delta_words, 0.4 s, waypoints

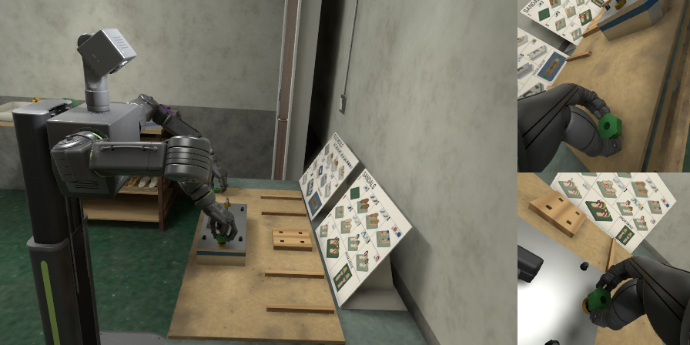R -75 611 1023, 0 100 -2, 98 0 -20, 28, tips 10 19 104, 20 59 105, 5 60 105, -8 36 47, -18 35 43. L -143 684 1543, 0 100 -1, -82 0 57, 38, tips 12 -14 105, 20 -65 106, 5 -65 105, -8 -34 55, -18 -33 50. Base. Camera 714, 2 36 93, 100 -6 0

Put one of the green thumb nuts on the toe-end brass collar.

R near 2 cw 2 open 8t501494500i500505500m500505500r500499501l500499501 L left 1 down 1 near 1 close 24t500492500i500509500m500508500r500500500l500500500 B500500500
